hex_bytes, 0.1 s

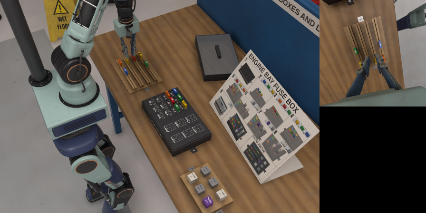R -144 1047 1163, 1 100 0, -89 1 -46, 22. Base. Camera 1156, 0 78 63, 100 1 0

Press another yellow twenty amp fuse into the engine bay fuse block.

782813841800800800D71800800800
